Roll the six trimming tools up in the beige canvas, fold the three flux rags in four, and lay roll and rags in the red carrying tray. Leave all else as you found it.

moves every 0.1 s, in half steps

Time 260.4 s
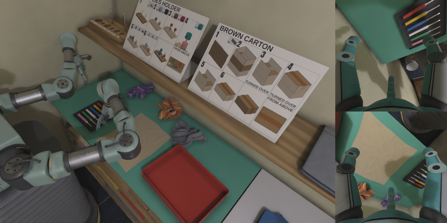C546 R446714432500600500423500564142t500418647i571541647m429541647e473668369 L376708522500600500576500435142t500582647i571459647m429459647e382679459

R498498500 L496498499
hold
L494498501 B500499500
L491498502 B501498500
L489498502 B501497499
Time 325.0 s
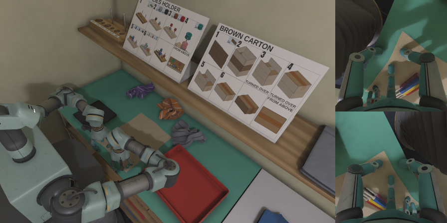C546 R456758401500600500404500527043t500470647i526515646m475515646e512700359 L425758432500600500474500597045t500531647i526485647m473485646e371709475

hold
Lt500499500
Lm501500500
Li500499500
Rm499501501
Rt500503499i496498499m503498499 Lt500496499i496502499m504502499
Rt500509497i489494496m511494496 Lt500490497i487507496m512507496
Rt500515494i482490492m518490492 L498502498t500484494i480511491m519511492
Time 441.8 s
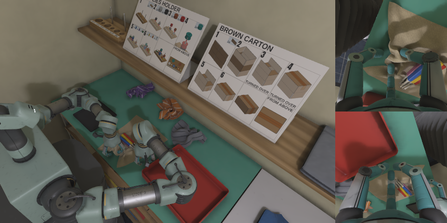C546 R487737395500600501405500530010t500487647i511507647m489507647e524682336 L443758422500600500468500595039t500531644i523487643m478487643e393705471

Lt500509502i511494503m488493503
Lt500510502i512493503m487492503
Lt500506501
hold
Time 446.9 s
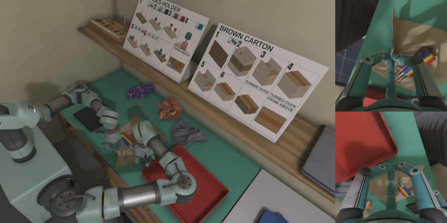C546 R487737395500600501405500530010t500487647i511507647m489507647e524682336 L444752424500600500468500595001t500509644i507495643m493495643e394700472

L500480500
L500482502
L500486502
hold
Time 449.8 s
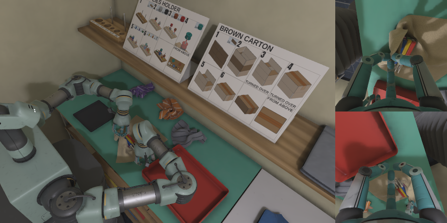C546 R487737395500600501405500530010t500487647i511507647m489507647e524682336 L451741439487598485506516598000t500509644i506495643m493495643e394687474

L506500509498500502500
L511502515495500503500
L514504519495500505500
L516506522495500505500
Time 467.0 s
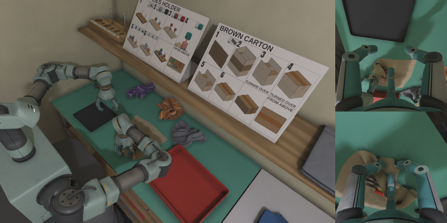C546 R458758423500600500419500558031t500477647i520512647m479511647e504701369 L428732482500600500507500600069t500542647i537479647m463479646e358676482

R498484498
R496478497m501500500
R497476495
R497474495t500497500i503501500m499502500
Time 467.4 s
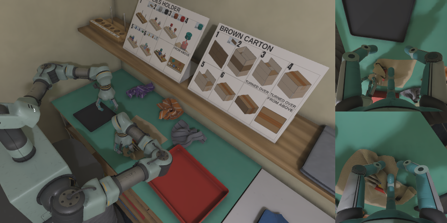C546 R458755423500600500419500558031t500476647i520512647m479511647e505699370 L428732482500600500507500600069t500542647i537479647m463479646e358676482

R499474494
R499474494t500497500i504502500m497502500
R502476492t500497500i503502500m497502500
R502476490t500497500i503502500m497502500
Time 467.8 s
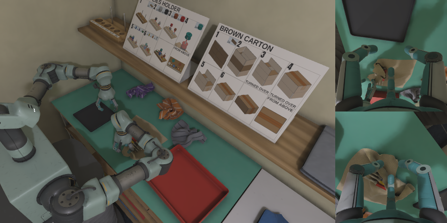C546 R458752422500600500419500558039t500472647i524514647m476514647e505697370 L428732482500600500507500600069t500542647i537479647m463479646e358676482

R505476487t500496500i504502500m496502500
R507476485m497502500
R510476484t500495500i504502500m496503500
R512476482i503502500m497502500
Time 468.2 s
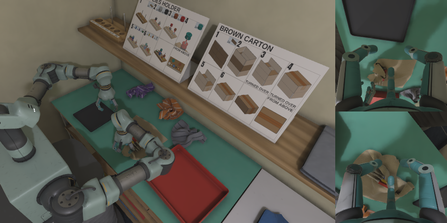C546 R459748420500600500419500558049t500467647i528516647m472516647e507694369 L428732482500600500507500600069t500542647i537479647m463479646e358676482

R512476480t500495500i504503500m496503500
R512478480m497502500
R512480482t500497500i503502500m497502500
R510484484
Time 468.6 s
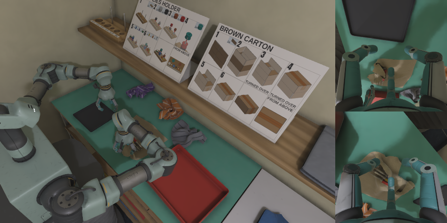C546 R461745417500600500419500558058t500463647i532519647m468519647e509692366 L428732482500600500507500600069t500542647i537479647m463479646e358676482

hold
Ri501500500
hold
hold
R498498500504498493500
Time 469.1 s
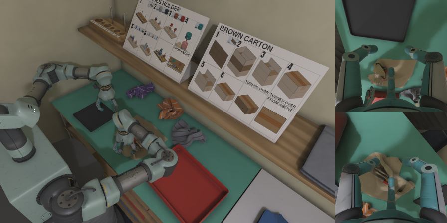C546 R462744416500600500419500558059t500462647i533519647m468519647e510692366 L428732482500600500507500600069t500542647i537479647m463479646e358676482

R493500503507494485500t500499500i501501500m499500500
R487504505514490474500
R484506509519486467500t500498500i502501500m498501500
R482508508522484464500
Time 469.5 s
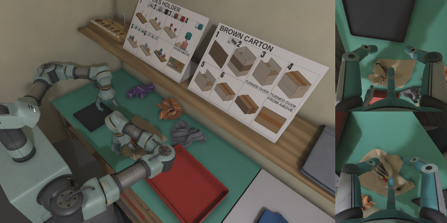C546 R461745418511599506417506555061t500461647i534519647m467519647e508689369 L428732482500600500507500600069t500542647i537479647m463479646e358676482

R484508509521484466500t500498500m498501500
R486508507519486467500i501501500
R488508508516488471500t500498500i502501500m498501500
R488510508516490475500
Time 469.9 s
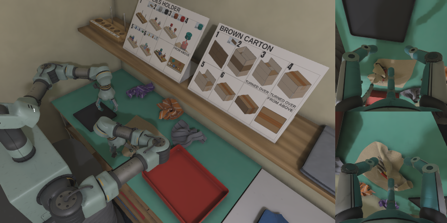C546 R459747420531593520414518548066t500459647i535520647m465520647e503685375 L428732482500600500507500600069t500542647i537479647m463479646e358676482

R491510506513490478500t500498500i502501500m498501500
R493510505512492482500
R495510503507494487500e482488519
R500510502506498491500e489488512
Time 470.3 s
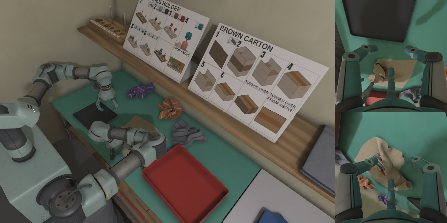C546 R458749422538588526414524546069t500458647i537521647m463521647e499683380 L428732482500600500507500600069t500542647i537479647m463479646e358676482

R500510500e494492507
R502510500e498502502
R502512498500500500500e498508500
R504510501 Le504508501
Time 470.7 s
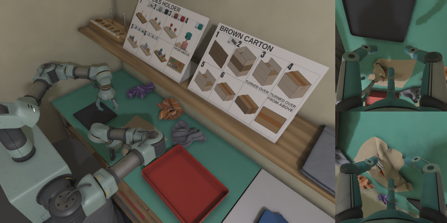C546 R458751422540588527415524546069t500458647i537521647m463521647e498682381 L428732482500600500507500600069t500542647i537479647m463479646e358676482

R502512498
R502510498
R502506498
hold
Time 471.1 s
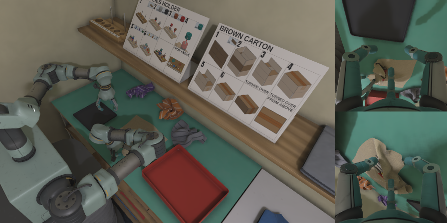C546 R458753422540588527415524546069t500458647i537521647m463521647e498683381 L428732482500600500507500600069t500542647i537479647m463479646e358677482

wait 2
R500500498
hold
R500502498
R500502498
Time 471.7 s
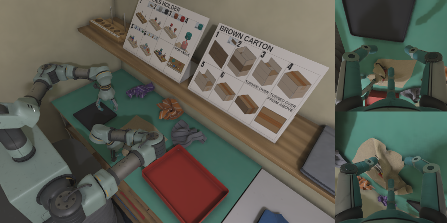C546 R459753422540588527415524546069t500458647i537521647m463521647e498684381 L428732482500600500507500600069t500542647i537479647m463479646e358677482

hold
R500500498
R502498498
R504498499
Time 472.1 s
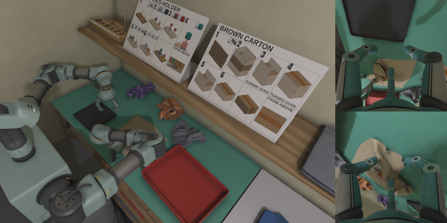C546 R459754423540588527415524546069t500458647i537521647m463521647e498684381 L428732482500600500507500600069t500542647i537479647m463479646e358677482

R508498502
R509498504
R511498506
R511498506
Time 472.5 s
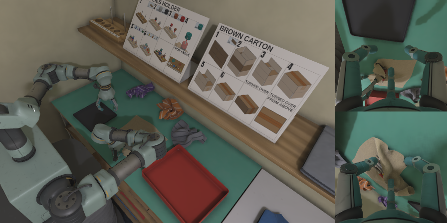C546 R460754424540588527415524546069t500458647i537521647m463521647e499684380 L428732482500600500507500600069t500542647i537479647m463479646e358677482

R513498507
R514498509
R518496510
R520496510
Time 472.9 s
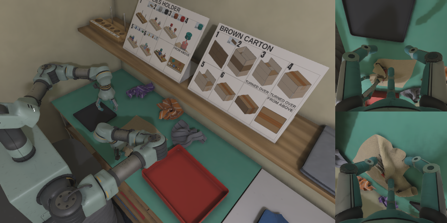C546 R463754425539588527415524546069t500458647i537521647m463521647e500684379 L428732482500600500507500600069t500542647i537479647m463479646e358677482

R518496510
R513498507
R507498504
hold
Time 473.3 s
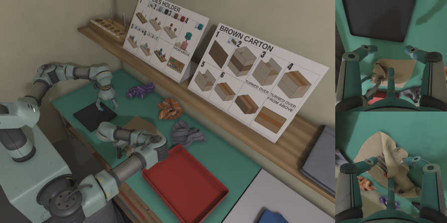C546 R465754427539588527415524546069t500458647i537521647m463521647e501684378 L428732482500600500507500600069t500542647i537479647m463479646e358677482

hold
hold
R499498496502500498500t500501500i499500500m501500500
R497498495503500495500t500503500i497498500m503499500
R493498492506500491500t500506499i492496499m508496499e489484514
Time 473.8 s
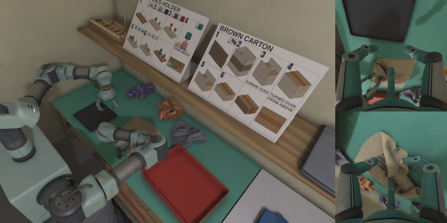C546 R465754427541587528415525546065t500459647i535520647m465521647e501684378 L428732482500600500507500600069t500542647i537479647m463479646e358677482

R493498492508500489500t500503500i497498500m503498500e479478520
R492498490508500489500t500506499i493496498m507495498e479468522
R494498491508500489500t500514497i484491495m516490495e475470523
R492500490506500489500t500501500i499499500m502499500e477470524
